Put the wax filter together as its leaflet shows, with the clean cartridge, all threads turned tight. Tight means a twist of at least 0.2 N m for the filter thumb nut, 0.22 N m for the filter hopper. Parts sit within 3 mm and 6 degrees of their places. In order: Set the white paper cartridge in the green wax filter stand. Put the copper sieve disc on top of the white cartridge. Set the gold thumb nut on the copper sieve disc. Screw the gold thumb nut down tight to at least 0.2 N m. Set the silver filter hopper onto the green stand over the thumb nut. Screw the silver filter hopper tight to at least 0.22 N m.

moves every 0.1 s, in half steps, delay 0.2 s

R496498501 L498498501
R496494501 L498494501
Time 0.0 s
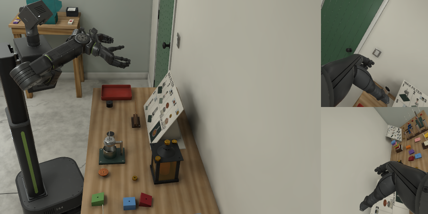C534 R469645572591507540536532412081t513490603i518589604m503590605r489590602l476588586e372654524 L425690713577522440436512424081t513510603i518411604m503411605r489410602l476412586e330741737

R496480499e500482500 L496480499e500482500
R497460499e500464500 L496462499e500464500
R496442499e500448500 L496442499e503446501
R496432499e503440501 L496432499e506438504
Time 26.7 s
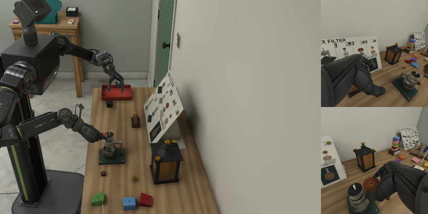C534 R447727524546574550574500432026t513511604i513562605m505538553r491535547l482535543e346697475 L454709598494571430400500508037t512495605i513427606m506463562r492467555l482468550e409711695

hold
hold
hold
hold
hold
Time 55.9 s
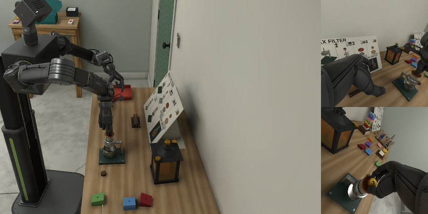C534 R453730536500600502507502400017t512526603i520555604m504554604r492536547l482535542e413640511 L454709599494571430400500508037t512495605i513427606m506463562r492467555l482468550e409711695

hold
R499496498
hold
Rt503512497i498493499m501496499
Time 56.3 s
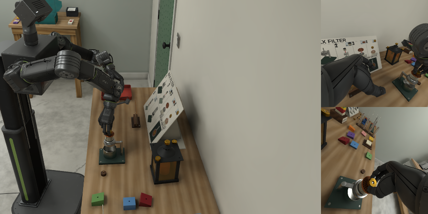C534 R453730536501600501476501403017t513526603i520556604m504554604r492536547l482535542e416637522 L454709598494571430400500508037t512495605i513427606m506463562r492467555l482468550e409711695

Rt503511497
R499498498500496500500t501505499i500497500m500498500
R499498498500490500500t500500499i501500500m499500500
R499498498500470500500t500499499i501501499m499501499
R499498498500448500500t500499500i500502499m500502499
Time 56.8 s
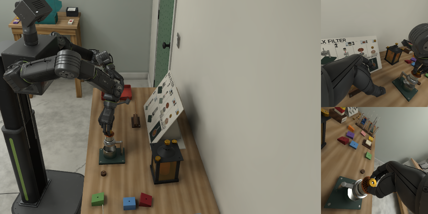C534 R453730536501600501476501403018t512525604i520556605m505555605r492536547l482535542e416637522 L454709598494571430400500508037t512495605i513427606m506463562r492467555l482468550e409711695

R497498499500416500500t501498500i500503499m500503499
R495498498500388500500i500502500m500502500e469488445
R495498498500368500500i500499500e456500416
R494500500500358500500i500499500e445520388
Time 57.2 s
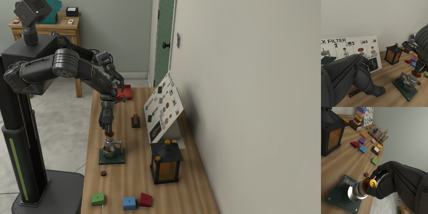C534 R454730535500600501507501400023t513522604i521558604m504557604r492536547l482535542e415635520 L454709598494571430400500508037t512495605i513427606m506463562r492467555l482468550e409711695

R494500500502354499500e427540366
R494500502502354499500t499501500e408568348
R496498499502354499500t499499500m500501500r500499502l500499502e393596346
R497498499501354497500t500498501i500501501m501501501r500499503l500499503e385608362
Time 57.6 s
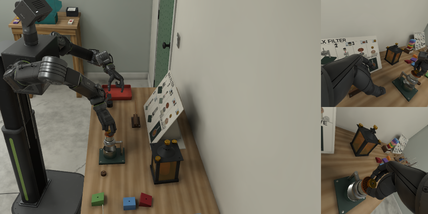C534 R453730535499600501575502433024t513521604i521558604m504558604r492536547l482535542e406636505 L454709598494571430400500508037t512495605i513427606m506463562r492467555l482468550e409711696

R498498494501356497500t500498501i499502501m501502501r500498506l500498505e391602389
R497498492503360497500t500498501l500500503e414576428
R498498494503368497500r500500503l500500502e444540460
R503496497504380494500r500500502l500500501e472532480
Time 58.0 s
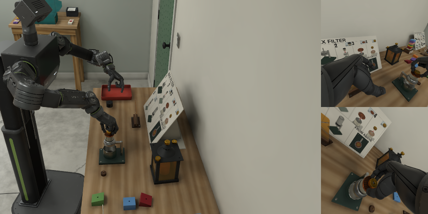C534 R453730536496600499600504507027t513519604i520559605m505560605r492534551l482533546e390650483 L454709598494571430400500508037t512495605i513427606m506463562r492467555l482468550e409711695

R506496498504388494500l500500501e489546487
R506496498505384496500l500500501
R502496499506372498500r500500501l500500501
R501494502506362500500
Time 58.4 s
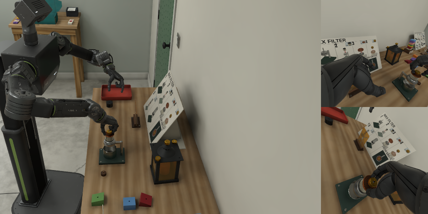C534 R453731535498600497573503568029t512518605i520560605m505560605r492534554l482533548e383657478 L454709598494571430400500508037t512495605i513427606m506463562r492467555l482468550e409711695

R500494506507354502500l501499501
R501494508507352502500e594522559
R499496509507354502500e600510571
R498496507504370501500e593494574
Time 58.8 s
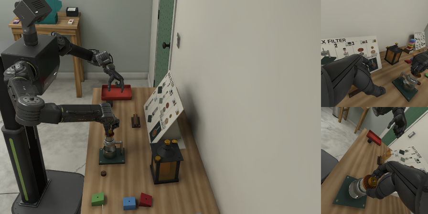C534 R454730534499600497508503600030t512518605i520561605m505560605r492534555l482533549e389665480 L454709598494571430400500508037t512495605i513427606m506463562r492467555l482468550e409711695

R498496507503394501500e584460579
R497496503501430502500e560450564
R498496501498462501500
Rl500500501
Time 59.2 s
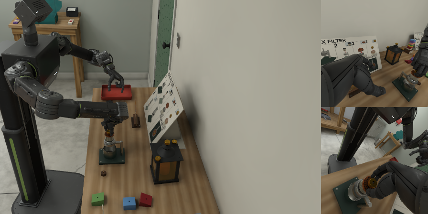C534 R454730535500600500442500582029t512518605i520560605m505560605r492534555l482533549e403665490 L454709598494571430400500508037t512495605i513427606m506463562r492467555l482468550e409711695

Rr500500501
hold
hold
R498498501500502500500t500505500i500496500m500495500
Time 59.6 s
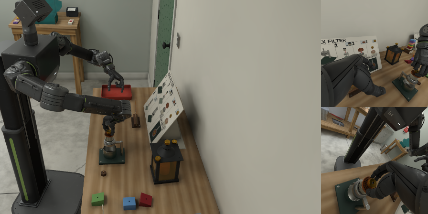C534 R454730535500600499434500575029t512518605i520560605m505560605r492534555l482532550e408660495 L454709598494571430400500508037t512495605i513427606m506463562r492467555l482468550e409711695

R498498501500504500500t500506500i500490500m500490500
R498498501500510500500t500506500i500495500m500495500
R497498499500516500500t500505500i500501500m500500499
R499498498500534500500t500502499i500497499m500497499
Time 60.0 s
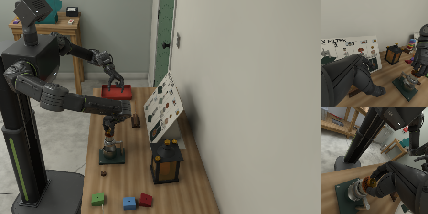C534 R454730535500600499435500576021t513523605i520556606m505556606r492534556l482533550e408659495 L454709598494571430400500508037t512495605i513427606m506463562r492467555l482468550e409711695

R497500499502556499500t501508498i499492498m500493498r500500499l500500499
R496500499500588500500t502513496i499488497m500489497r500500497l500500498e440518442
R496500499499616498500t502516495i498488497m500489496l501500498e415532425
R497498497499634498500t503517494l501500498
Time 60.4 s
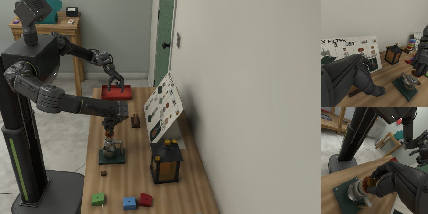C534 R454730535500600499451500587018t512525604i520556606m505555606r492534555l482533550e405660492 L454709598494571430400500508037t512495605i513427606m506463562r492467555l482468550e409711695

R497498497501642497500r500500498l501500498
R497500497501640497500t504517494r500500498l500500498e416500451
R495500498503636497500t504516495i498488496m499490496r500500498l500500498e431498464
R496500499503630497500e447506474
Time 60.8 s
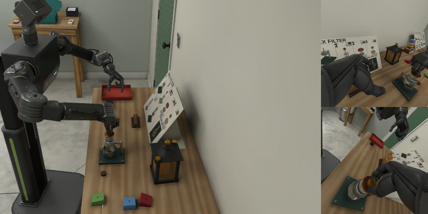C534 R454730535499600497520503598016t512526604i521555606m506554606r492534552l483533547e391663481 L454709598494571430400500508037t512495605i513427606m506463562r492467555l482468550e409711696

R494500502503626497500r499500498l500500498e459522478
R494500502503626497500e478536486
R496498501502634495500
R496498501501642496500r500501498l500501499
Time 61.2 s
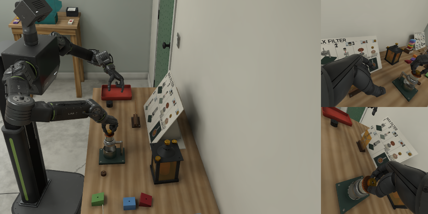C534 R453730535498600498579503561016t512526604i521555606m505554605r492534550l482533545e381663476 L454709598494571430400500508037t512495605i513427606m506463562r492467555l482468550e409711695

R499498503500648494500e571506535
R499498503500648494500e597478556
R498500507499648496500e623424589
R499500504497648497500e636370631
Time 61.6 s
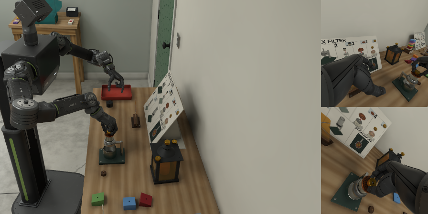C534 R453730535497600501599503489016t512526604i521555606m505554605r492535548l482534544e385667477 L454709598494571430400500508037t512495605i513427606m506463562r492467555l482468550e409711695

R499498503495648498500e626350660
R499496498493650498500t506516494r500501499l500501499e604366669
R499496498492650501500e581404663
R500496500494642500500e560440640
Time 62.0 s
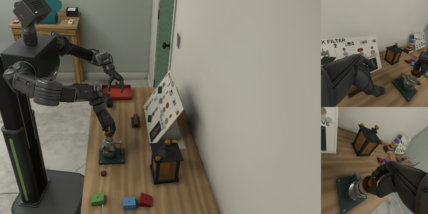C534 R453731536499600503561503421016t511526604i521554605m505554605r492535548l482534544e404652493 L454709597494571430400500508037t512495605i513427606m506463562r492467555l482468550e409711695

R500496500496620499500e544466610
R501496502497590499500e528482577
R501496502497554499500
Rt505518494m500493497l500501500
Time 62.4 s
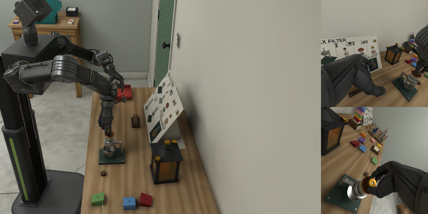C534 R453730536500600501492501400016t512525604i521554605m505553605r492536547l482535543e414639515 L454709598494571430400500508037t512495605i513427606m506463562r492467555l482468550e409711695

R500496500500510500500
R500498500500504500500
hold
Rt505515495i498491497m500493497
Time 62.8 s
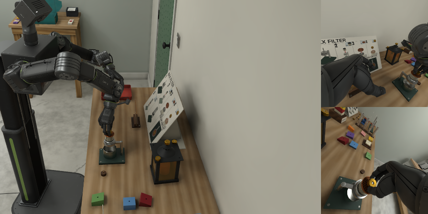C534 R453730536500600500475500403016t512525604i521554605m505553605r492536547l481535543e416638521 L454709598494571430400500508037t512495605i513427606m506463562r492467555l482468550e409711695

R500498500500496500500t502506499i499496499m500497499
R500498500500488500500t500499500i500501500m500501500e499490511
R500498500500470500500t500499500m500501500
R500498500500448500500t500498500i500502500m500502500
R497498499500416500500t500498500i500502500m500502500
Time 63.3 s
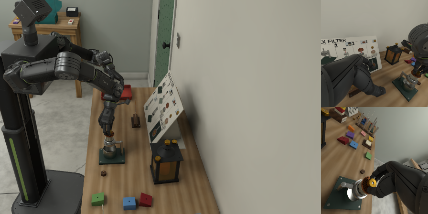C534 R453730536500600500477500403018t512524604i520555605m505554606r492536547l481535543e416638521 L454709598494571430400500508037t512495605i513427606m506463562r492467555l482468550e409711695

R497498499500388500500t500496500i500504500m500504500e467486446
R495498498500368500500t501496500m500504499r500499504l500500502e454498414
R494498500502358499500r500499503l500499503e442518387
R494500500502354499500t501499500i499501500r500499506l501498505e427538366
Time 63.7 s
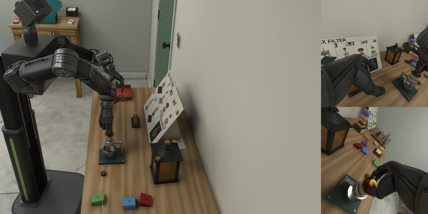C534 R454730535500600500515500401024t512521604i521558606m505557606r492536547l481535543e413634518 L454709598494571430400500508037t512495605i513427606m506463562r492467555l482468550e409711695

R494500502502354499500r500499504l500499503e411568349
R496498501502354499500r500499504e392596344
R496498499501354497500r500500502l500500501e382608358
R496498495501356497500l501499503e388604388
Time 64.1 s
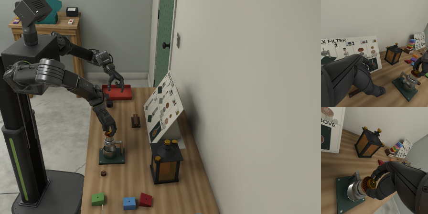C534 R453730535498600501581502441030t513518604i520560606m505561605r492534553l482534547e403638499 L454709598494571430400500508037t512495605i513427606m506463562r492467555l482468550e409711695

R497498492501360497500r500500501e408582422
R500498494503368497500e440552455
R502496495504378494500e469542477
R506496498505386496500e489548487
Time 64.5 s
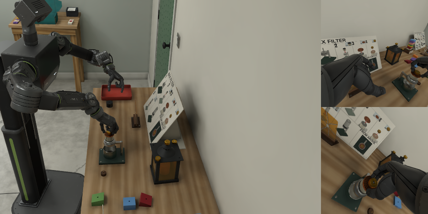C534 R452731535496600499598504517030t513518604i520560606m505561605r492534555l482533550e386654480 L454709598494571430400500508037t512495605i513427606m506463562r492467555l482468550e409711695

R506496498505380496500
R503496501506370498500
R501496504506358500500
R500496506507354502500
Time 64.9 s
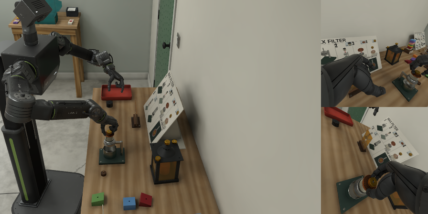C534 R453731534498600497567503574030t513518604i520561606m505561605r492534556l482533550e383661477 L454709598494571430400500508037t512495605i513427606m506463562r492467555l482468550e409711695

R500496506507352502500i500498499e597522560
R498496507507354502500e601502573
R498496507505372502500e594480578
R498494507503396501500e581456578
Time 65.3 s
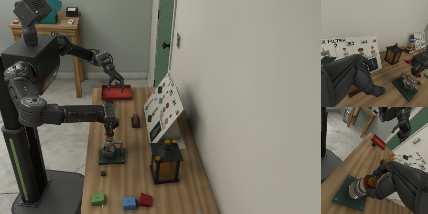C534 R454731534500600498496502600030t513518604i520561605m505561605r492534556l482533550e393667482 L454709598494571430400500508037t512495605i513427606m506463562r492467555l482468550e409711695

R499494503501434502500i500501500e557452561
hold
R497496499498486501500
R497498499
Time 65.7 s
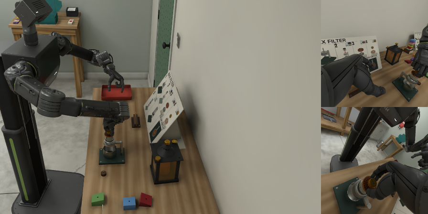C534 R454730535500600500438500579029t513518604i520559605m505561605r492534556l482533550e406662493 L454709598494571430400500508037t512495605i513427606m506463562r492467555l482468550e409711695

hold
hold
R498498501500502500500t500504500i500497500m500496500
R498498501500506500500t500510500i500491500m500490500
